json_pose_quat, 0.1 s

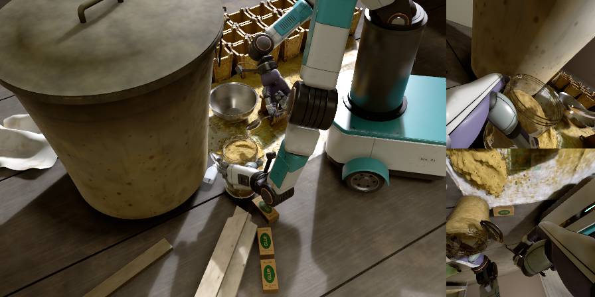R 304 141 242, -12 99 -12, -55 -16 -82, 0, tips 16 41 121, 24 53 121, 6 55 122, -8 29 64, -17 31 56. L 387 253 134, 14 -89 -44, -98 -19 6, 93, tips 11 11 120, 22 -113 114, 3 -106 122, -13 -105 119, -28 -97 101. Camera 185 1193 1204, 18 -67 -72, -98 -21 -4
{"right": {"position": [0.304, 0.141, 0.242], "rotation": [0.622, -0.726, 0.177, 0.234], "gripper": 0.000, "thumb": [0.016, 0.041, 0.121], "index": [0.024, 0.053, 0.121], "middle": [0.006, 0.055, 0.122], "ring": [-0.008, 0.029, 0.064], "little": [-0.017, 0.031, 0.056]}, "left": {"position": [0.387, 0.253, 0.134], "rotation": [0.355, 0.665, -0.528, 0.391], "gripper": 0.093, "thumb": [0.011, 0.011, 0.120], "index": [0.022, -0.113, 0.114], "middle": [0.003, -0.106, 0.122], "ring": [-0.013, -0.105, 0.119], "little": [-0.028, -0.097, 0.101]}}

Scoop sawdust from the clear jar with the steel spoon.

{"right": {"position": [0.293, 0.126, 0.198], "rotation": [0.593, -0.767, 0.134, 0.206], "thumb": [0.017, 0.053, 0.116], "index": [0.022, 0.046, 0.118], "middle": [0.006, 0.051, 0.120], "ring": [-0.008, 0.029, 0.063], "little": [-0.017, 0.031, 0.057]}, "left": {"position": [0.389, 0.253, 0.135], "gripper": 0.091, "thumb": [0.012, 0.007, 0.120], "index": [0.022, -0.114, 0.114], "middle": [0.004, -0.098, 0.124], "ring": [-0.012, -0.104, 0.119]}}
